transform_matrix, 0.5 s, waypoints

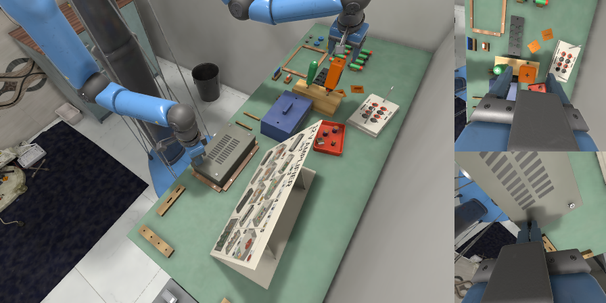R 396 -154 87, -1 0 -100, 91 -41 -1, 8. L 634 381 260, 1 37 -93, 100 -2 0, 71. Base. Camera 785 -396 780, -39 39 -83, 80 59 -9
right matrix: 0.408 0.913 -0.005 0.396 0.913 -0.408 0.004 -0.154 0.001 -0.006 -1.000 0.087; gripper: 0.008
left matrix: 0.017 1.000 0.007 0.634 0.930 -0.018 0.368 0.381 0.368 0.000 -0.930 0.260; gripper: 0.071
base: 0.000 0.000 0.000

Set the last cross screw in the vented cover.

right matrix: 0.408 0.913 -0.005 0.396 0.913 -0.408 0.003 -0.154 0.001 -0.005 -1.000 0.083; gripper: 0.018
left matrix: 0.020 1.000 0.011 0.634 0.929 -0.023 0.369 0.380 0.369 0.003 -0.929 0.261
